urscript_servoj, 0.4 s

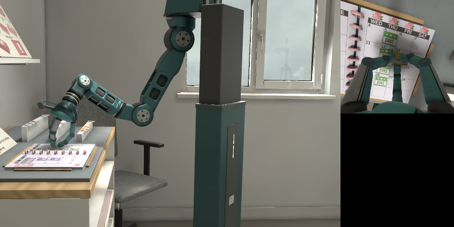R joints -49 21 104 32 -87 122, 363 407 903, 23 20 -95, 37 -92 -10, 18, tips 0 -17 152, 15 9 153, -15 8 153. Torso joints 665. Base. Camera -799 1478 1205, 52 -84 -12, -85 -53 2
servoj([-0.8575, 0.3730, 1.8095, 0.5627, -1.5232, 2.1276])
rq_move(225)
set_thumb([0.000, -0.017, 0.152])
set_index([0.015, 0.009, 0.153])
set_middle([-0.015, 0.008, 0.153])
set_torso([0.665])
set_base([0.000, 0.000, 0.0000])

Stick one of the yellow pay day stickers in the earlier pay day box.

servoj([-0.8406, 0.5323, 1.5867, 0.5971, -1.6612, 2.2265])
rq_move(215)
set_thumb([0.000, -0.020, 0.153])
set_index([0.018, 0.010, 0.153])
set_middle([-0.018, 0.010, 0.153])
